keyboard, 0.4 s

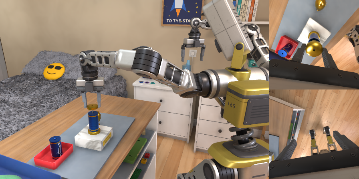R 345 242 1222, 0 100 0, 98 0 21, 110. L -188 368 836, 0 100 0, 100 0 5, 49. Base. Camera 568, 0 34 94, 100 0 0

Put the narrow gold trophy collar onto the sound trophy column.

L> f7 x10
